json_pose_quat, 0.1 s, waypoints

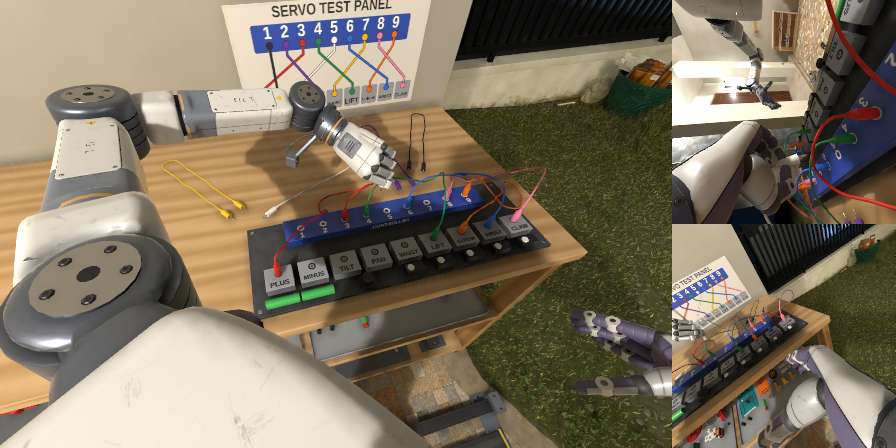R 426 -143 106, -21 82 -53, 98 15 -15, 96, tips 15 -12 123, 21 106 124, 4 106 125, -13 107 122, -28 104 102. L 535 258 129, 63 -45 -63, 49 86 -12, 1, tips 19 -35 106, 18 -57 108, 6 -45 63, -10 -43 56, -22 -42 51. Base. Head 40 50. Camera 109 49 524, 49 41 -77, 64 -77 0
{"right": {"position": [0.426, -0.143, 0.106], "rotation": [0.407, -0.596, -0.640, -0.263], "gripper": 0.096, "thumb": [0.015, -0.012, 0.123], "index": [0.021, 0.106, 0.124], "middle": [0.004, 0.106, 0.125], "ring": [-0.013, 0.107, 0.122], "little": [-0.028, 0.104, 0.102]}, "left": {"position": [0.535, 0.258, 0.129], "rotation": [0.398, 0.208, 0.879, -0.162], "gripper": 0.001, "thumb": [0.019, -0.035, 0.106], "index": [0.018, -0.057, 0.108], "middle": [0.006, -0.045, 0.063], "ring": [-0.010, -0.043, 0.056], "little": [-0.022, -0.042, 0.051]}, "base": [0.000, 0.000, 0.000], "head": [0.696, 0.874]}

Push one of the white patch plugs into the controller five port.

{"right": {"position": [0.425, -0.143, 0.106], "rotation": [0.406, -0.597, -0.642, -0.260]}, "left": {"position": [0.546, 0.240, 0.086], "rotation": [0.445, 0.256, 0.842, -0.164], "thumb": [0.018, -0.040, 0.104], "index": [0.019, -0.052, 0.105], "ring": [-0.010, -0.042, 0.056], "little": [-0.021, -0.041, 0.052]}, "head": [0.694, 0.873]}
